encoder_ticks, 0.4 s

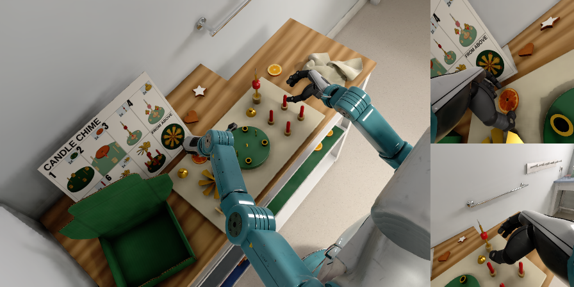R joints 12 8 -7 126 -7 -77 80, 525 -222 1045, 62 45 -64, 59 -81 0, 44, tips 15 17 124, 24 76 125, 6 76 125. L joints 62 -7 -51 30 6 -60 62, 653 80 877, 0 0 -100, -94 -35 0, 41, tips 15 -8 117, 15 -85 117, 6 -43 74. Torso joints 382. Base. Camera 117 328 2027, 40 -24 -88, -69 -72 -12
2190,2142,1969,3486,1963,1177,2960,44,15,17,124,24,76,125,6,76,125,2755,1964,1467,2393,2116,1366,2757,41,15,-8,117,15,-85,117,6,-43,74,382,0,0,2048

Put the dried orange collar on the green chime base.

2191,2142,1969,3487,1964,1176,2960,45,15,17,124,24,76,125,6,76,125,2773,1970,1381,2371,2186,1386,2787,41,16,-8,117,15,-85,117,6,-43,74,381,0,0,2048
